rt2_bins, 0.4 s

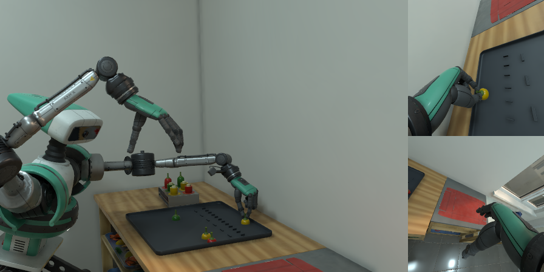R 458 -382 392, 0 0 -100, 100 0 0, 96, tips 15 -12 123, 21 106 124, 4 106 125, -13 107 122, -28 104 102. L 742 191 40, 0 0 -100, -77 63 0, 0, tips 15 -37 124, 16 -57 126, 6 -43 74, -10 -40 66, -21 -39 59. Base. Camera 551 -1578 579, 3 99 -13, 100 -3 -3

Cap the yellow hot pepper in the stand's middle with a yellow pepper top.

0 128 128 128 128 128 128 0 128 128 128 128 128 128 128 128 128 128 128 128 128 128 128 128 129 134 128 128 128 255 127 127 128 128 129 128 128 128 124 128 127 125 127 127 125 128 128 128
